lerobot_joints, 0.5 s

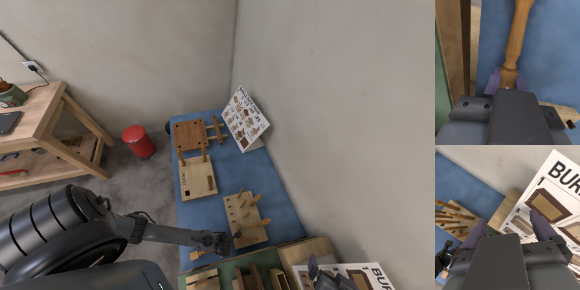R joints -18 1 2 141 -12 -86 -3, 410 -248 368, 60 -3 -80, 19 -97 18, 94. L joints -7 12 -51 86 -6 -72 -148, 221 30 16, 0 0 -100, 44 90 0, 31. Torso joints 558. Base. Head 46 57. Camera 209 50 978, 38 39 -84, 72 -69 0
{"right_j1.pos": -18.0, "right_j2.pos": 1.4, "right_j3.pos": 2.1, "right_j4.pos": 140.5, "right_j5.pos": -12.5, "right_j6.pos": -85.7, "right_j7.pos": -2.5, "right_grip.pos": 100, "left_j1.pos": -7.4, "left_j2.pos": 12.3, "left_j3.pos": -50.6, "left_j4.pos": 86.3, "left_j5.pos": -6.4, "left_j6.pos": -71.9, "left_j7.pos": -148.1, "left_grip.pos": 33, "t1.pos": 558.2, "forward.pos": 0.0, "left.pos": 0.0, "turn_left.pos": 0.0, "pan.pos": 46.1, "tilt.pos": 57.0}

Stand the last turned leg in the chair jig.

{"right_j1.pos": -18.1, "right_j2.pos": 1.5, "right_j3.pos": 2.0, "right_j4.pos": 140.5, "right_j5.pos": -12.5, "right_j6.pos": -85.7, "right_j7.pos": -2.3, "right_grip.pos": 100, "left_j1.pos": -9.0, "left_j2.pos": 15.6, "left_j3.pos": -51.4, "left_j4.pos": 94.4, "left_j5.pos": -6.3, "left_j6.pos": -74.4, "left_j7.pos": -146.7, "left_grip.pos": 0, "t1.pos": 558.3, "forward.pos": 0.0, "left.pos": 0.0, "turn_left.pos": 0.0, "pan.pos": 46.2, "tilt.pos": 57.0}
